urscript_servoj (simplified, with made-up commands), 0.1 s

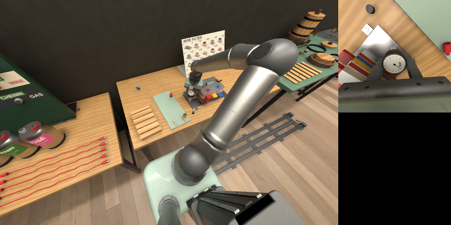R joints -107 -40 -126 111 -44 49 44, 448 -257 74, 3 -2 -100, 65 76 0, 49. Torso joints 498. Base. Camera -3 121 677, 51 -23 -83, -41 -91 0
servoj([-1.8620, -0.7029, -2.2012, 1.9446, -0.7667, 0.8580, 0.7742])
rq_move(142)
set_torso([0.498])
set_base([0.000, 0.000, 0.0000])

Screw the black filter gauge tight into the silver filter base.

servoj([-1.8874, -0.6859, -2.2361, 1.9442, -0.7467, 0.8564, 1.2306])
rq_move(161)
set_base([0.000, 0.000, 0.0001])
